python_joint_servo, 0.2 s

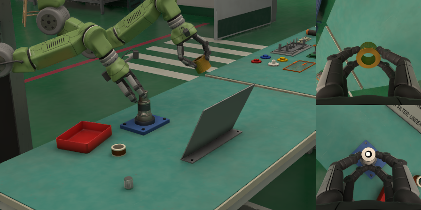R joints -43 -16 69 55 26 -89 116, 480 179 110, 40 37 -84, 69 -73 0, 25, tips 19 -20 146, 18 21 146, -18 5 145, -18 -5 145. L joints 29 -3 49 81 139 120 159, 546 452 175, 44 23 -87, -56 -69 -47, 36, tips 20 26 145, 18 -26 146, -18 -26 146, -18 26 146. Torso joints 730. Base. Camera 1563 -1090 700, -58 74 -35, 79 61 -3
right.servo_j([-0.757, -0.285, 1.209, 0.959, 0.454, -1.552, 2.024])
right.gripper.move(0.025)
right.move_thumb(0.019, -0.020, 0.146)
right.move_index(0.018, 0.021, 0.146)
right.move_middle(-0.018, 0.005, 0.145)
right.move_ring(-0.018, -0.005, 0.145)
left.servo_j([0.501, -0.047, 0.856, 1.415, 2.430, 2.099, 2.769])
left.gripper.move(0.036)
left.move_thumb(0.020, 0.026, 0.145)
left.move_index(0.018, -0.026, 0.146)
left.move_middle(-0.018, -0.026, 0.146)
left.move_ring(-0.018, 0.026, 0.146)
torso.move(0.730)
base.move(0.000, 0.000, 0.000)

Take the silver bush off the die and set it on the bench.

right.servo_j([-0.757, -0.287, 1.210, 0.961, 0.454, -1.552, 2.024])
right.gripper.move(0.009)
right.move_thumb(0.019, 0.013, 0.128)
right.move_index(0.018, -0.024, 0.118)
right.move_middle(-0.018, -0.034, 0.113)
right.move_ring(-0.018, 0.035, 0.113)
left.servo_j([0.501, -0.049, 0.859, 1.417, 2.429, 2.102, 2.767])
left.gripper.move(0.021)
left.move_thumb(0.017, -0.006, 0.131)
left.move_index(0.022, 0.019, 0.122)
left.move_middle(-0.014, 0.018, 0.122)
left.move_ring(-0.014, -0.019, 0.122)
